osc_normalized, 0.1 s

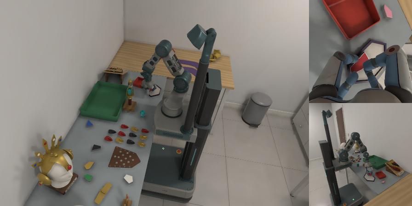R 284 -359 792, -5 -39 -92, -100 -2 6, 28, tips 0 -21 156, 21 0 125, 0 26 161, -21 0 125. Base. Camera 62 1210 2034, 8 -75 -66, -98 -17 8

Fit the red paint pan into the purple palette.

[0.000, 0.000, 0.000, 0.000, 0.000, 0.000, 0.58, 0.000, -0.074, 0.026, 0.000, 0.000, 0.000, 0.000, 0.110, 0.021, 0.000, 0.000, 0.000, 0.000, 0.000, 0.000]
